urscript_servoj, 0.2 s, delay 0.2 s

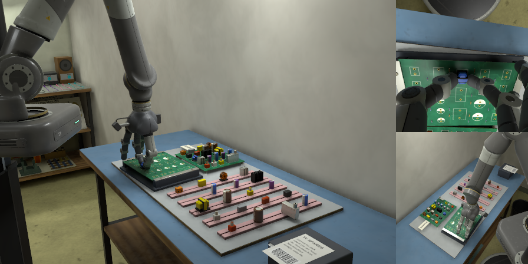R joints -31 27 10 138 -12 18 -86, 322 237 868, -3 4 -100, -61 79 5, 12, tips 0 -18 175, 30 94 176, 0 17 177, -30 96 176. Torso joints 800. Base. Camera 580 -985 1301, -6 96 -27, 100 5 -3
servoj([-0.5342, 0.4760, 0.1748, 2.4022, -0.2058, 0.3143, -1.4947])
rq_move(235)
set_thumb([0.000, -0.018, 0.175])
set_index([0.030, 0.094, 0.176])
set_middle([0.000, 0.017, 0.177])
set_ring([-0.030, 0.096, 0.176])
set_torso([0.800])
set_base([0.000, 0.000, 0.0000])

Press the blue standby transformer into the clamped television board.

servoj([-0.5460, 0.5166, 0.1599, 2.3948, -0.2084, 0.2767, -1.4767])
rq_move(255)
set_thumb([0.000, 0.004, 0.165])
set_index([0.030, 0.094, 0.177])
set_middle([0.000, -0.018, 0.159])
set_ring([-0.030, 0.095, 0.176])
set_base([0.000, 0.000, 0.0005])
